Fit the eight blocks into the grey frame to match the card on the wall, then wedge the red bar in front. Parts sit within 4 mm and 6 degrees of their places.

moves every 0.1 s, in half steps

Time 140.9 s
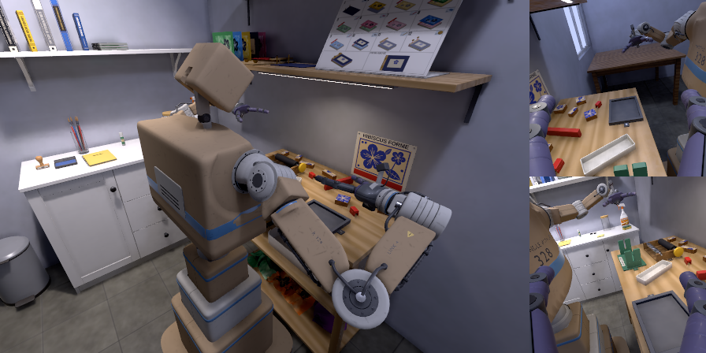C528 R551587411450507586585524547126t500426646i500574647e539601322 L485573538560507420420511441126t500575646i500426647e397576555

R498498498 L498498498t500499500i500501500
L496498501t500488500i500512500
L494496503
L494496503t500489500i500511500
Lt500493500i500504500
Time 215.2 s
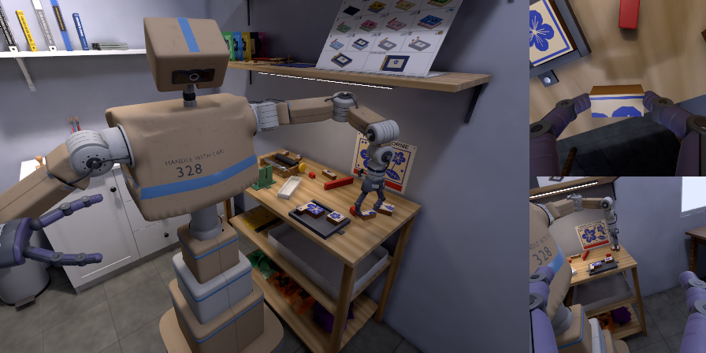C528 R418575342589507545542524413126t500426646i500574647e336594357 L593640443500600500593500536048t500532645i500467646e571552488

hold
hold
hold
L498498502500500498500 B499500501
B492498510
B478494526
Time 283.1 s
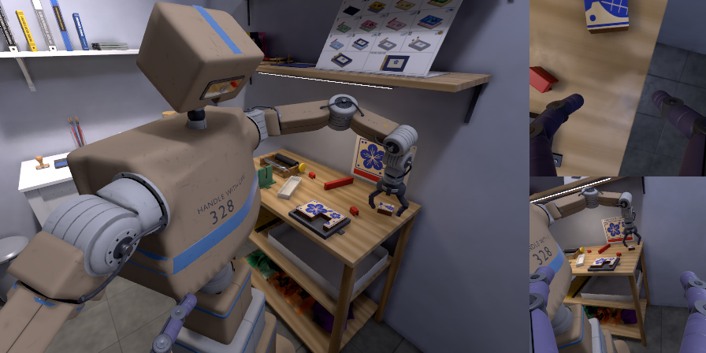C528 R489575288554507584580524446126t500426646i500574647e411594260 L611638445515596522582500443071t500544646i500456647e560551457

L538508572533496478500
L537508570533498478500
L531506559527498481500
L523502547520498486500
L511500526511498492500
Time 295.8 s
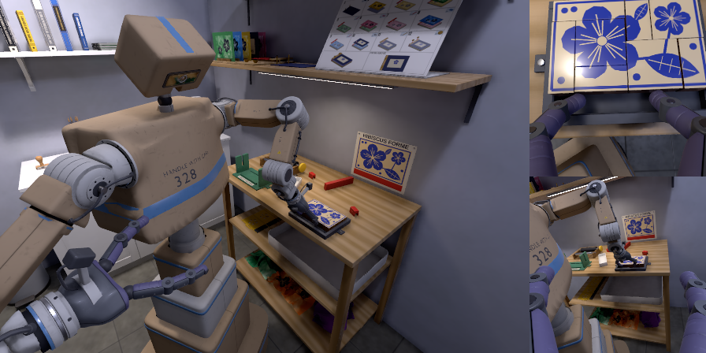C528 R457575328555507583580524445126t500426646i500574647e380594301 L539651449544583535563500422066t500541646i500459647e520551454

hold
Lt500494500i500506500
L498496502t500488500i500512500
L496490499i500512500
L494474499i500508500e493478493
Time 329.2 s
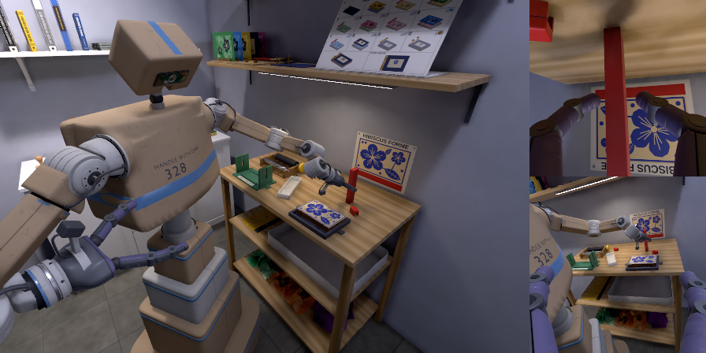C528 R446575342555507583580524445126t500426646i500574647e369595314 L588637485573557537455500589036t500527646i500474646e510594514

hold
hold
hold
hold
hold
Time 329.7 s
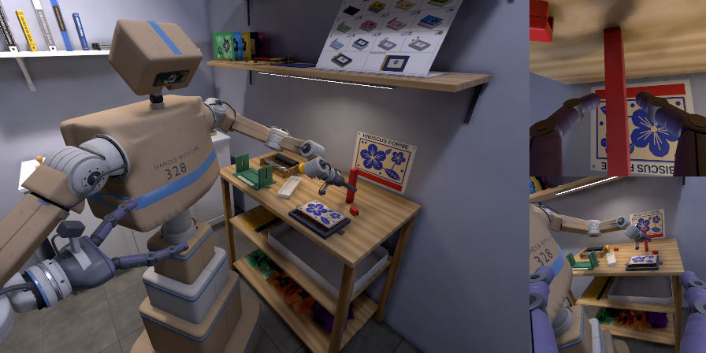C528 R446575342555507583580524445126t500426646i500574647e369595314 L588637485573557537455500589036t500527646i500474646e510594514

hold
hold
hold
hold
hold
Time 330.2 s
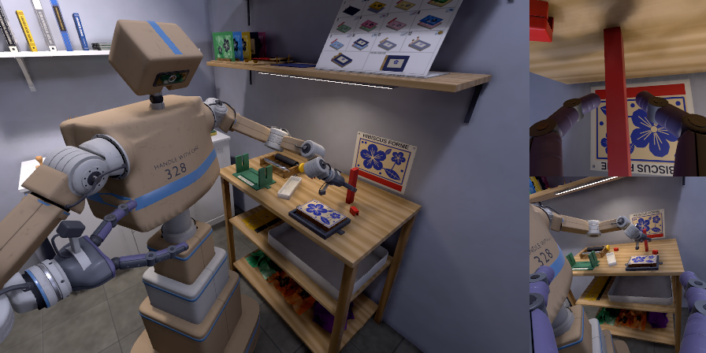C528 R446575342555507583580524445126t500426646i500574647e369595314 L588637485573557537455500589036t500527646i500474646e510594514

hold
hold
hold
hold
hold
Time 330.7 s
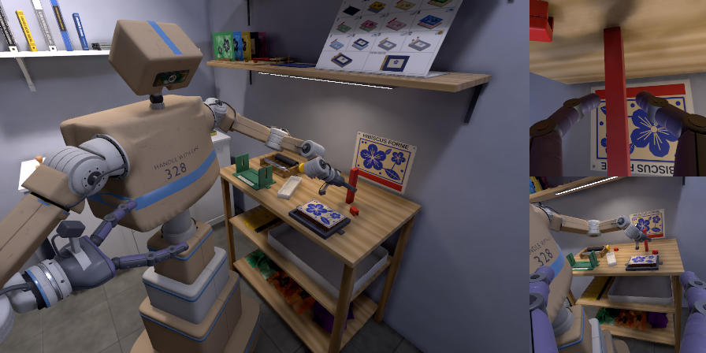C528 R446575342555507583580524445126t500426646i500574647e369595314 L588637485573557537455500589036t500527646i500474646e510594514

hold
hold
L498498500500498500500
L498498500500496502500
L500496500500492500500
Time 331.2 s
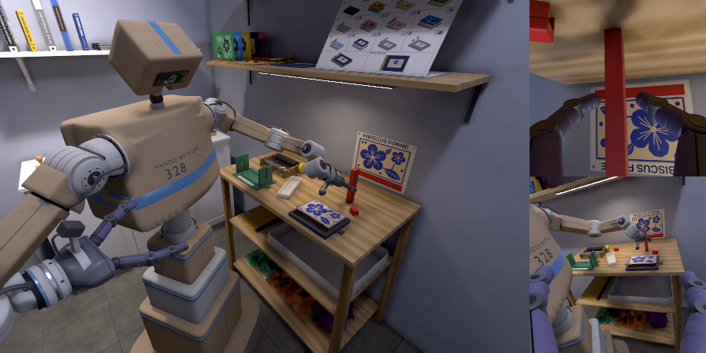C528 R446575342555507583580524445126t500426646i500574647e369595314 L588637484573557538454500589036t500527646i500474646e510594513

L502496500500488500500
L502496500500488500500
L500498500500490500500
L500498500500490500500
L500498500500492500500
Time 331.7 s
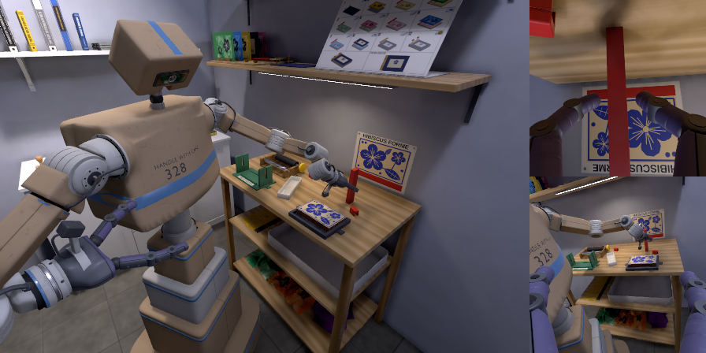C528 R446575342555507583580524445126t500426646i500574647e369595314 L588637484568557545445500583036t500527646i500474646e510594507

hold
L498496502500498500500
hold
hold
hold
hold
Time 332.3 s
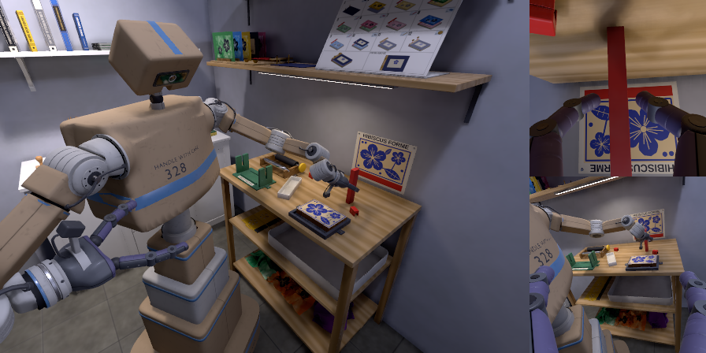C528 R446575342555507583580524445126t500426646i500574647e369595314 L589637484567557547443499582036t500527646i500474646e511593506

hold
Lt500496500i500505500
L499498504
hold
Lt500496500i500505500
Lt500496500i500505500
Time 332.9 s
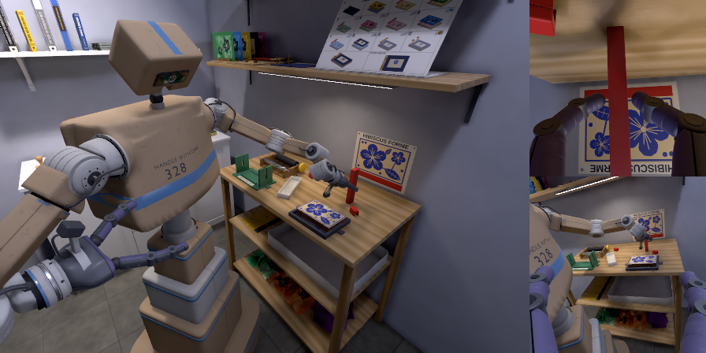C528 R446575342555507583580524445126t500426646i500574647e369595314 L589637484567557547443499582025t500522646i500480646e511593506

hold
Lt500496500i500505500
Lt500496500i500505500
hold
Lt500498499i500505498
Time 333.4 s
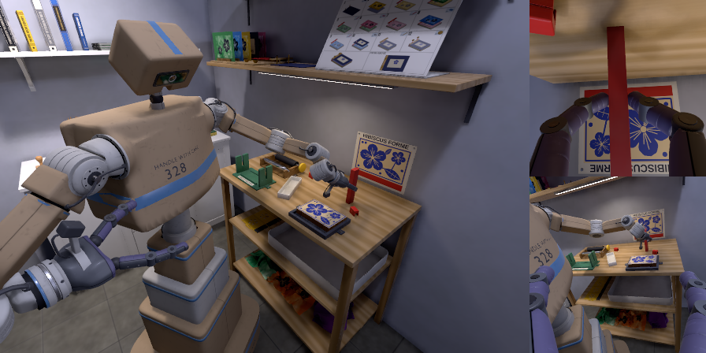C528 R446575342555507583580524445126t500426646i500574647e369595314 L589637484567557547443499582017t500518646i500484647e511593506

Lt500485493i500523488
Lt500474486i500538476
Lt500469482i500543470
Li500542471
hold
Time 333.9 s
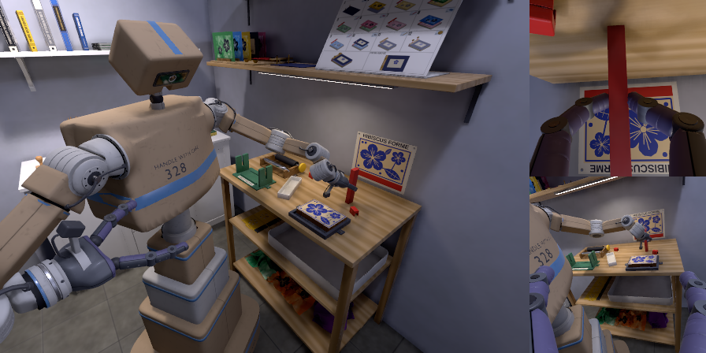C528 R446575342555507583580524445126t500426646i500574647e369595314 L589637484567557547443499582012t500516644i500487645e511593506

hold
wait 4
L498492502
L498482502
L498470502
L498460502
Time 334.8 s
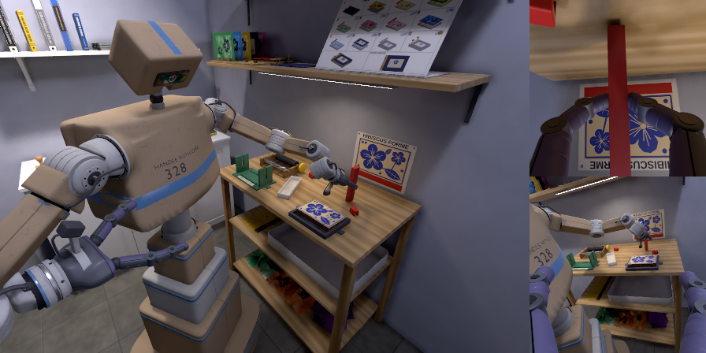C528 R446575342555507583580524445126t500426646i500574647e369595314 L589634484567558547443499582012t500515644i500487645e511593506

L498460502
L496476503
hold
hold
L502496498504508501500
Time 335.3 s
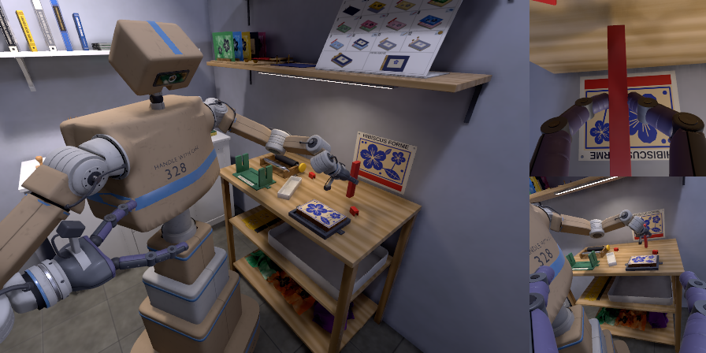C528 R446575342555507583580525445126t500426646i500574647e369595314 L589629484567558547443499582012t500515644i500487645e511593506

L502492491509518506500
L504490487514524510500
L503488485518528511500
L503488485520532511500
L503488485520532511500
